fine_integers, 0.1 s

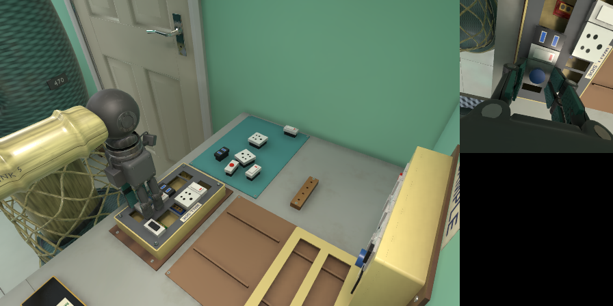R 574 -181 843, 0 0 -100, 97 -26 0, 43. Camera 924 -485 1321, -31 70 -64, 93 37 -4
57395,-18117,84281,-24932,-19093,3,4291

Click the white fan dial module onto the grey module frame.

57359,-18082,84449,-24997,-19142,2,5309
